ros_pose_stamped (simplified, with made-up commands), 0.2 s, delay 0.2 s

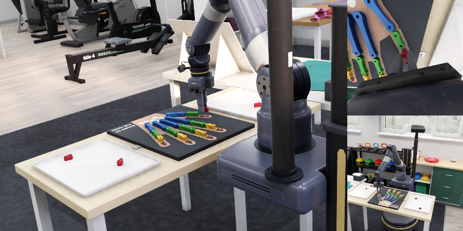R 502 -98 846, 0 0 -100, 42 -91 0, 15. Base. Camera -728 968 1375, 75 -57 -32, -63 -77 -10
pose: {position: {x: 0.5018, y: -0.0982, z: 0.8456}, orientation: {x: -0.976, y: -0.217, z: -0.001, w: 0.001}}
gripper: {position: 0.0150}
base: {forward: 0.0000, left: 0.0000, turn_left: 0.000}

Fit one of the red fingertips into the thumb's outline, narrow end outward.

pose: {position: {x: 0.5020, y: -0.0971, z: 0.8426}, orientation: {x: -0.977, y: -0.214, z: -0.001, w: 0.001}}
gripper: {position: 0.0003}
base: {forward: 0.0002, left: -0.0002, turn_left: 0.000}
